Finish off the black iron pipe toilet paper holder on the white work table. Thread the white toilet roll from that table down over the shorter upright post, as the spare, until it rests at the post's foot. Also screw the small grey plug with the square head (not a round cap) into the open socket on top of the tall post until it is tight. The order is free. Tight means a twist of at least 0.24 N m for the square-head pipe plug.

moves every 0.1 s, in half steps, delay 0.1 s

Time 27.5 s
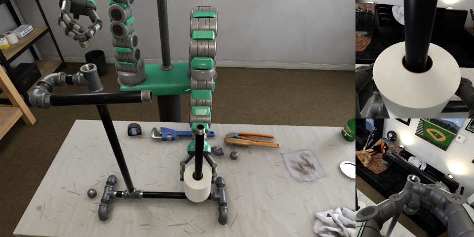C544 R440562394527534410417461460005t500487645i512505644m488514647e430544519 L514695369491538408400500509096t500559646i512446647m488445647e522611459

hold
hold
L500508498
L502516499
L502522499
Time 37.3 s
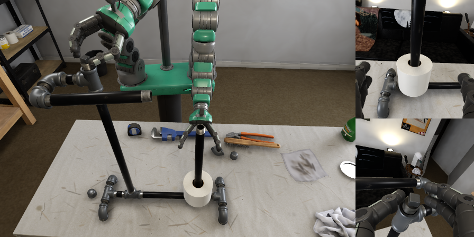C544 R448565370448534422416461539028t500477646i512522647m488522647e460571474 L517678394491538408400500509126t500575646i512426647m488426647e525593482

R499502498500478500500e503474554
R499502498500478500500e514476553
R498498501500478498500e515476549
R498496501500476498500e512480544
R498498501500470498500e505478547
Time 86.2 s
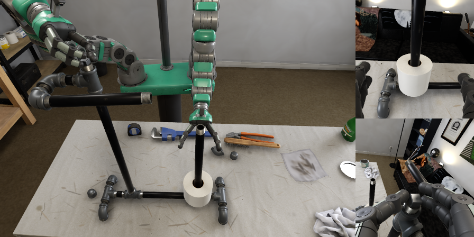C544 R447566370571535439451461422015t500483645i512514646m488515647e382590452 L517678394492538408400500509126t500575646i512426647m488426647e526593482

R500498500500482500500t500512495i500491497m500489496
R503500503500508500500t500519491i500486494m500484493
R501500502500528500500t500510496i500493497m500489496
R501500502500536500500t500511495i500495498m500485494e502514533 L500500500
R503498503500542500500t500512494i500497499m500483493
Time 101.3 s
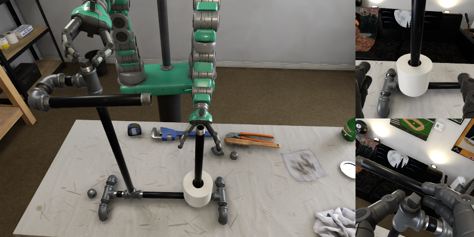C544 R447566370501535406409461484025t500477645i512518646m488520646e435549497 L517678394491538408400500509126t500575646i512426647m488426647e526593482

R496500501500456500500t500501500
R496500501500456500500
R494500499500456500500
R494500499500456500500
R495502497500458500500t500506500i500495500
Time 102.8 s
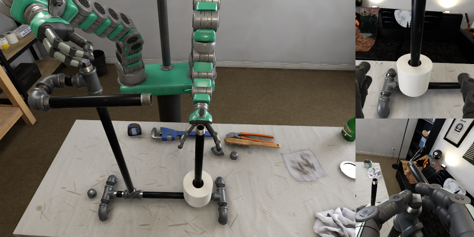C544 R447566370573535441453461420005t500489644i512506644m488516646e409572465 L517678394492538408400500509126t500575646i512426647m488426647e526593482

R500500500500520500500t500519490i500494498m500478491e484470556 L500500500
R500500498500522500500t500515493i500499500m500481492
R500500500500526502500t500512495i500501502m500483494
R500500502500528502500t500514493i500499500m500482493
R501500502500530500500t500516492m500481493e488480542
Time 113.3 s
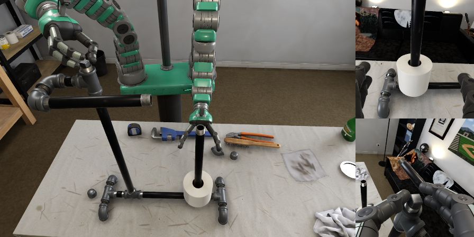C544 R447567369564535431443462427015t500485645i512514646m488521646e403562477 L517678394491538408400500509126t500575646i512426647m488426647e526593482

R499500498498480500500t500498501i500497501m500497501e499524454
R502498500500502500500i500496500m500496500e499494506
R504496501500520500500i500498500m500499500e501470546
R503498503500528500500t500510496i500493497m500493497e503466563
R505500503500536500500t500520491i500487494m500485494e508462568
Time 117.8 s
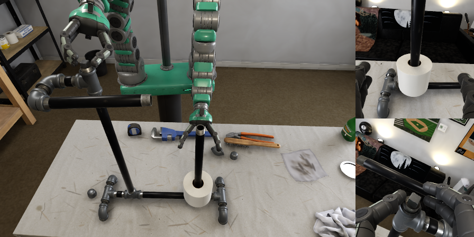C544 R448567369509535407411462477025t500479645i512520647m488520647e441551497 L517678394491538408400500509126t500575646i512426647m488426647e526593482

R494500499500452502500
R494502499500452500500
R494504499500452500500
R494498499498452500500
R495498497500452500500t500504500i500496500m500495500
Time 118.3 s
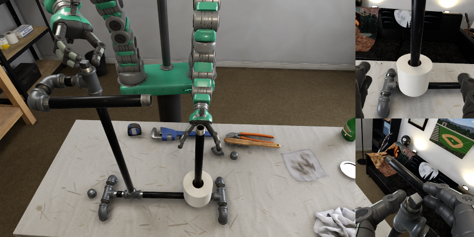C544 R447567369546535418428461443025t500479645i512520647m488520647e413552489 L517678394491538408400500509126t500575646i512426647m488426647e526593482

R493500496500454500500t500510500i500495500m500494500
R494498499500456500500t500505500i500495500m500494500
R497500497500466500500t500505500i500495500m500497500
R499498498500476500500t500499499i500495500m500500499
R500500500500480500500t500502499i500499500m500498499
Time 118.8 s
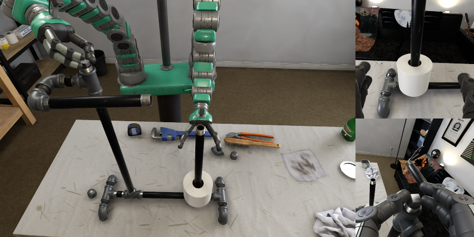C544 R446567369573534441454461420014t500484646i512515647m488516647e400563470 L517678394492538408400500509126t500575646i512426647m488426647e526593482

R499498498500482498500t500512495i500493497m500489496e490546438
R500498498500482498500t500522490i500486493m500482493
R500500498500494500500t500526486i500482491m500478490
R502500500500508500500t500524487i500488494e515486524
R504500501500518500500t500521489i500495498m500478491e519464556
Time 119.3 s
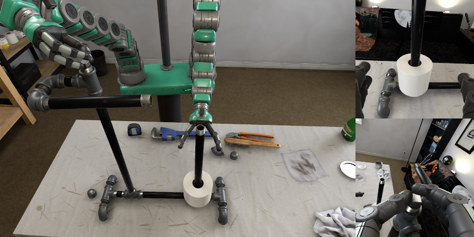C544 R446567369581534452465461414004t500488644i512504642m488514646e399573457 L517678394492538408400500509126t500575646i512426647m488426647e526593482

R503498503500522500500t500519491i500500501m500479492e514460561
R504500501500524502500t500515493i500503502m500482493e509458564
R502500500500530500500t500511495i500505502m500484493e508458568
R501500502502534500500t500505498i500508504m500490497e509458572
R504500501502540500500t500504499i500509504e517456574
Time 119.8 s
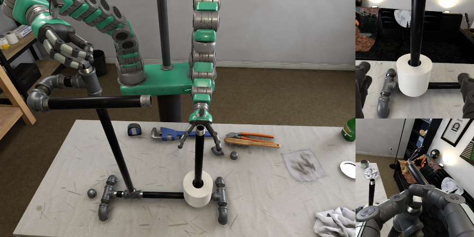C544 R447567369572534439452461422001t500489644i512499641m488515647e402564473 L517678394491538408400500509126t500575646i512426647m488426647e526593482

R505500503500544502500m500491497
R505498503500548502500i500503501
R506500501500548502500
R505498503500548500500t500507497i500499499m500490496
R506500501500548500500t500508497i500498499m500489496
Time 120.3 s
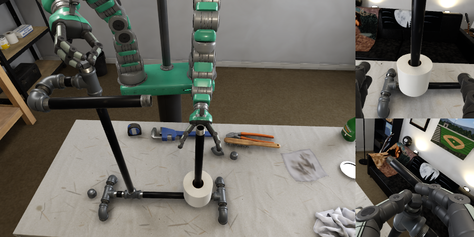C544 R447567369541534415424461448007t500488645i512508645m488515647e412552490 L517678394492538408400500509126t500575646i512426647m488426647e526593482

R504500499500550500500t500509496i500498499m500488495e621486529
R504502499500550500500t500510495i500497499m500487495e623500517
R504500499500548500500t500506498i500501501m500491497e620514506
R504498499500548500500t500504498i500503501m500492497e618528496
R504500499500548500500t500505498
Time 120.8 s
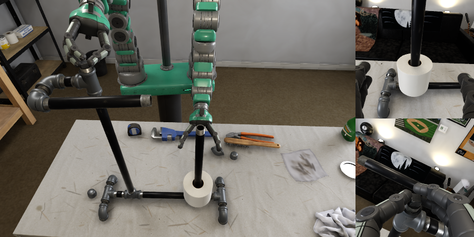C544 R448567369502534406409461484006t500487645i512506644m488514647e441550497 L517678394492538408400500509126t500575646i512426647m488426647e526593482

R505500497500548500500m500494498
R505504495500548500500t500507497
R505504495500546500500t500509497i500499500m500493497e539544441
R503504497500540498500t500509496i500498499m500491496e519536439
R500500498500530498500t500510496i500496499m500488495e509528445
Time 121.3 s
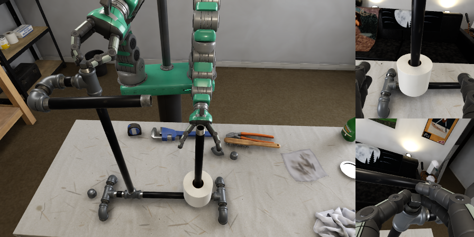C544 R448567368467534412410460519008t500487645i512509645m488514647e462562488 L517678394492538408400500509126t500575646i512426647m488426647e526593482

R500498498500524500500t500508497i500498499m500489496e504530448 L500500500
R500498498500520500500t500509496i500498499m500488495e503534445
R500498498500520500500t500505498i500502501m500492497e502542439
R498500500500510500500t500503499i500501501m500496499e498524465
R498500501500496500500t500501500m500501500e496492516
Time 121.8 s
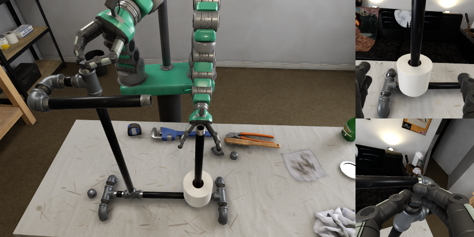C544 R448567368447535423417461540006t500488645i512506643m488514647e463570473 L517678394492538408400500509126t500575646i512426647m488426647e526593482

R498500501500484500500t500499500i500501500m500501500e496468550
R498500501500480500500t500499500m500502500e498464559
R497500503500474500500t500498500i500503500m500502500e496466561
R497500503500466500500t500497500i500504500m500504500e490464566
R495500503500460498500t500493500i500509501m500505500e484462566
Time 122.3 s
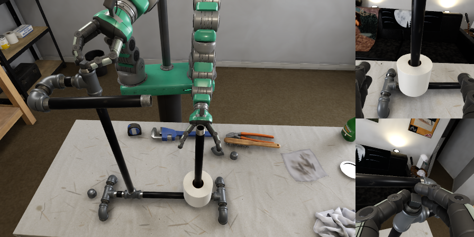C544 R448567368452534419414461533010t500485645i512508644m488516647e462565482 L517678394491538408400500509126t500575646i512426647m488426647e526593482

R495496505500456498500t500493500i500509502m500503500
R494496507499454498500i500508502
R495498505498454500500t500499500
R495500503500454500500
R497502503500454500500
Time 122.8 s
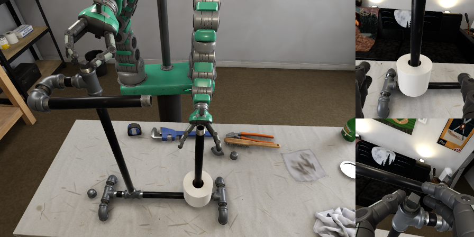C544 R447567368484535408408461501024t500478645i512518646m488520647e452554495 L517678394491538408400500509126t500575646i512426647m488426647e526593482

R498500501500454500500i500501500e383478499
R496502501500456500500e383494488
R494498501500456500500
R496500501500456500500
R496502499500456500500
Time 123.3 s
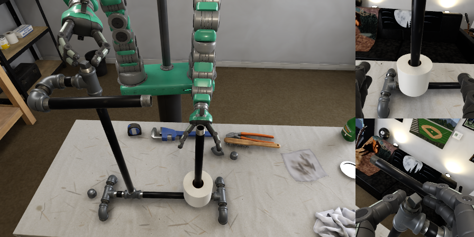C544 R447567369521534409415461465025t500479645i512520646m488520647e423549494 L517678394491538408400500509126t500575646i512426647m488426647e526593482

R495502497500456500500
R493500496500454500500t500503500i500498500m500499499
R494500499500454500500t500505500i500495500
R494500499500456500500t500505500e476544428
R497502497500462500500t500505500i500495500e490538430
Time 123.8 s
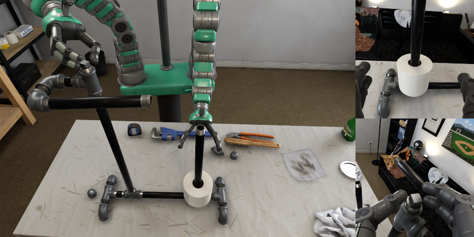C544 R447567369555535424435461435023t500480645i512519646m488520647e404559481 L517678394491538408400500509126t500575646i512426647m488426647e526593482

R497498497498468500500t500505500i500495500e495538433
R500498498500472498500t500505500i500495500e498544430
R500496500500486500500t500504498i500497499m500497499e503526464
R502498500500508500500t500511494i500492496m500490497e504490517
R504498501500522500500t500520489i500486493m500483494
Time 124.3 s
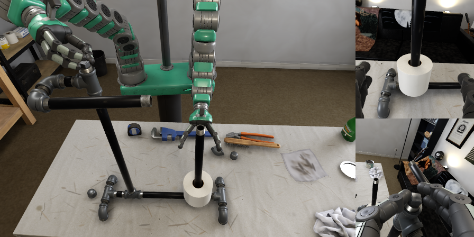C544 R446567369575535443457461419012t500487646i512511646m488519646e402568466 L517678394492538408400500509126t500575646i512426647m488426647e526593482

R503500503500530500500t500521489i500486493m500483494
R504500501500538500500t500517491i500492496m500485494
R503498503500544500500t500518490i500495498m500482493
R503498503500546502500i500497499e539458567
R502498500500546502500t500513494i500500501m500485495e556462557
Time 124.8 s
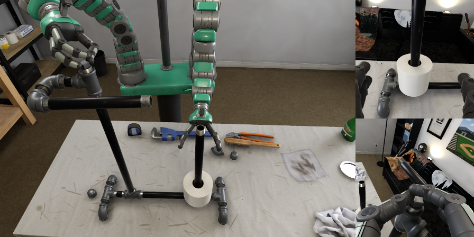C544 R447567369560534428439462431000t500491643i512500640m488517645e404558483 L517678394491538408400500509126t500575646i512426647m488426647e526593482

R504496501500546500500t500507497i500504502m500489496
R502498500500546500500t500506498i500505502m500490497
R502498500500544500500i500504502m500491497 Le494500501
R502500500500544500500m500492498
R502500500500544500500
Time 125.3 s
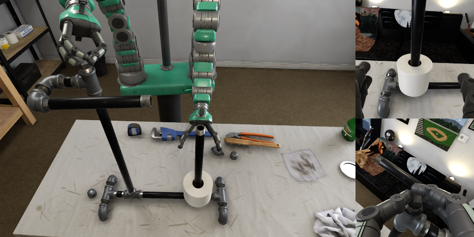C544 R448567369523534409415461464004t500489644i512504643m488516646e424549495 L517678394492538408400500509126t500575646i512426647m488426647e526593482

R504500499500546500500t500510495i500499500m500492497e620518506
R504500499500546500500t500512494i500498499m500491496
R502500499500546500500t500514494i500497499m500490496
R503500497500546500500t500515493i500497498m500489495
R503502497502544500500t500516492i500496498m500488495
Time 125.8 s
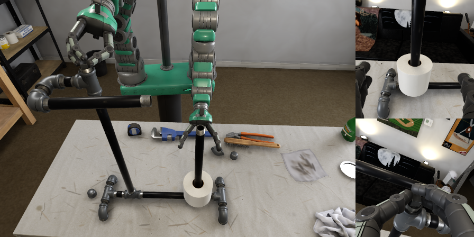C544 R448567368486534407408461499003t500489645i512503643m488515646e453555495 L517678394492538408400500509126t500575646i512426647m488426647e525593482

R503504497502542500500
R500504498502540500500t500512494i500499499m500490496e515538438
R498502500500532500500t500504498i500501500m500496498e506530442
R498500500500524500500t500499501m500499500e501526447
R496498501500520500500t500497501i500502501m500500499e498528448
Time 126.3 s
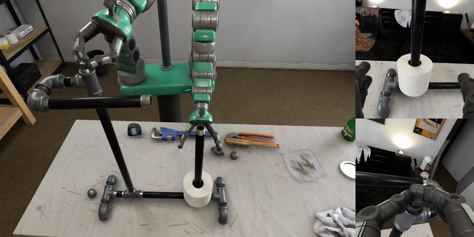C544 R449567368455534417413461530002t500490644i512501641m488517646e462565482 L517678394492538408400500509126t500575646i512426647m488426647e525593482

R498498500500520500500t500498500i500503501m500501500e499534442
R498498500500520500500t500498500i500504501m500502500e504540439
R496502499500514500500t500495499i500508501m500505500e505532454
Rt500493500i500512503m500506501
R499496504500502500500t500492500i500512503m500504500
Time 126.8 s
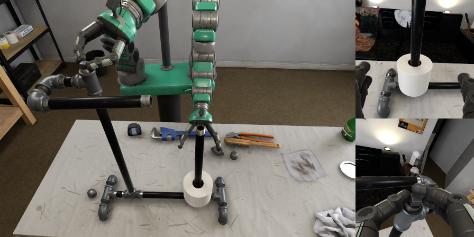C544 R448568367443534425419461544011t500485645i512505643m488519646e462574469 L517678394492538408400500509126t500575646i512426647m488426647e525593482

R500500502t500495501i500510503m500501501
R500500500t500499501m500498501
R498498500500494500500i500504501m500497500
R500500500500484500500m500498500
R498500500500480500500e479468553
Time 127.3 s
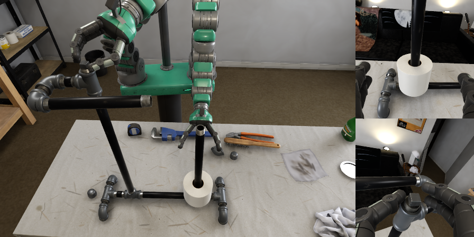C544 R448567368443534425419461544025t500478646i512518646m488522647e462574469 L517678394492538408400500509126t500575646i512426647m488426647e525593482

R500502500502478500500e493468554
R498502500502476500500e504466559
R498500501500472498500e508464568
R495498503499468498500e505466565
R497496505499464498500e496468559
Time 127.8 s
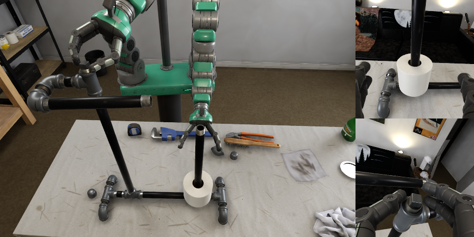C544 R448568367459535416412460526024t500479646i512520646m488521647e460566483 L517678394491538408400500509126t500575646i512426647m488426647e525593482

R495494505498458500500
R495494503498454500500
R497496505500454500500
R495502503500454500500
R496502501500452500500
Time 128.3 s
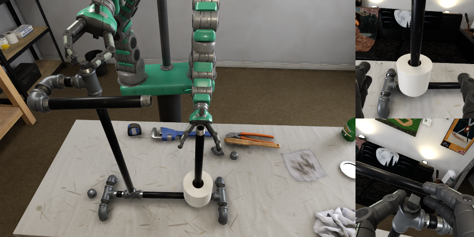C544 R447566368492535406408461493024t500479646i512520646m488521647e452555495 L517678394491538408400500509126t500575646i512426647m488426647e525593482

R496502501500452500500e384476493
R496502501500452500500
R494500501500452500500
R495502497500452500500
R494502499500452502500
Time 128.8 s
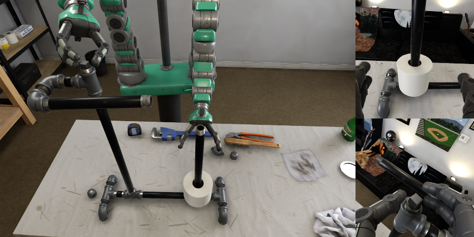C544 R448567368532534412419462456025t500479646i512520646m488521647e423550493 L517678394491538408400500509126t500575646i512426647m488426647e525593482

R494498499498452501500
R494498499500452500500t500505500i500497501m500496500
R493500496500454500500t500506500i500496501m500494500
R493498496500456500500t500506500i500495500
R497500497500464500500t500506500i500494500m500494500e474548422
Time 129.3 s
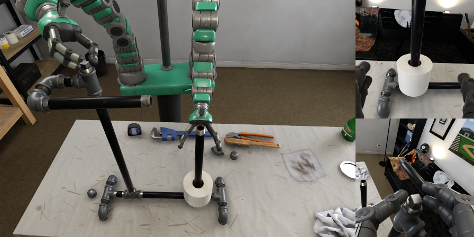C544 R447567368562535430441461429021t500481646i512519647m488519647e403558477 L517678394491538408400500509126t500575646i512426647m488426647e525593482

R499498498500472500500t500502499i500498499m500498499e481540432
R496498499500476498500t500511495i500492497m500491496e481544434
R500500498500478498500t500520490i500486494m500484493e484556428
R500498500500492500500t500522488i500484493m500482492e499526471
R502498500500510500500t500521489i500488494m500480491e512484526
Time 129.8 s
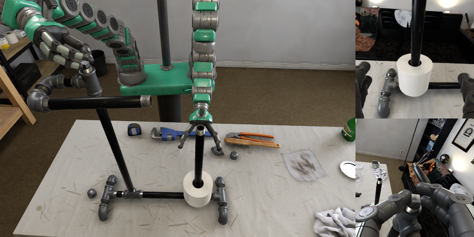C544 R446567368580534450464461415006t500488644i512508644m488514646e398570459 L517678394492538408400500509126t500575646i512426647m488426647e525593482

R503498503500520500500t500518491i500494498e518458560
R503498503500524500500t500517492i500498500m500480492e515454567
R503498503500532500500t500516492i500499500e517452576
R504500501500538500500t500513494i500501501m500482493
R505498503500544502500t500511495i500503501m500484494
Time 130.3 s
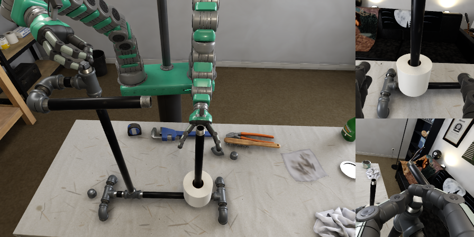C544 R447567368573534441453462420000t500489644i512499641m488515646e401563471 L517678394491538408400500509126t500575646i512426647m488426647e525593482

R503498503501548502500
R505498503501548502500t500509496i500503501m500486494
R505498503500548500500t500510496m500485494
R504498501500550500500t500508497i500502501m500486495
R504498501500550500500t500510496i500501500m500485494
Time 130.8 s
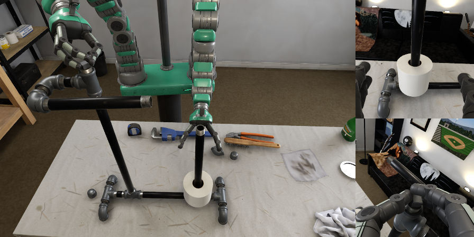C544 R447567368541535416424461447003t500489644i512502642m488515647e414552490 L517678394492538408400500509126t500575646i512426647m488426647e525593482

R504500501500550500500t500512495i500499500m500484494
R504500499500548500500i500499500m500485494e623508517
R504500499500548500500t500510496i500500501m500487495e616522505
R504498499500548500500t500511495e611534494
R504498499500548500500t500507498i500504502m500490497
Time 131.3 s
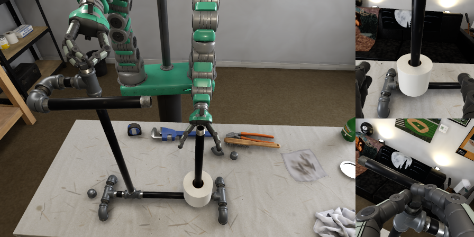C544 R448567368502534406409461484003t500488645i512502643m488514647e444551496 L517678394492538408400500509126t500575646i512426647m488426647e525593482

R505500497500548500500
R505502497500546500500t500508497i500502501
R505504497500540500500t500509496m500490496e525538448
R503502497500536500500t500507497i500501500m500491496e508530442
R503502497500530500500m500491496e498528440
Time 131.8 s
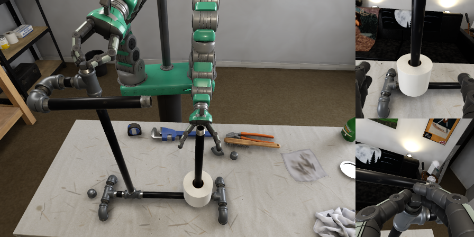C544 R448567368465534413410461521005t500488645i512506644m488514647e461563488 L517678394492538408400500509126t500575646i512426647m488426647e525593482

R500500498500524500500t500505498e494532441
R500500498500520500500t500507498m500489496e492536438
R499498498500520498500m500490496e499538436
R498498500500518498500t500506498i500499500m500491497
R498500500500514500500t500502499m500497499
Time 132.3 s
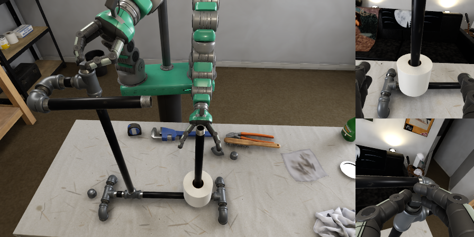C544 R448567367447534422417461539006t500487646i512506644m488514647e461571472 L517678394492538408400500509126t500575646i512426647m488426647e525593482

Rt500500499i500501500m500501500
Rt500499499i500502500m500502500
Rt500499500i500503500m500502500
Rt500499500i500503500m500503500
R500502500t500495500i500507501m500505500
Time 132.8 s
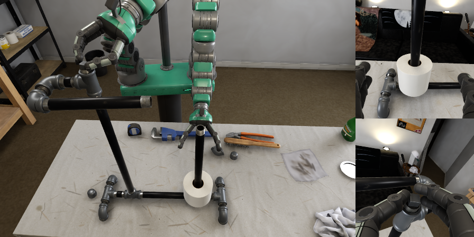C544 R448567367443534426419461544010t500485646i512507644m488516647e463575468 L517678394492538408400500509126t500575646i512426647m488426647e525593482

Rt500493500i500510502
Ri500509502
Rt500497500i500507501m500501500
Rt500500499
Rt500501500
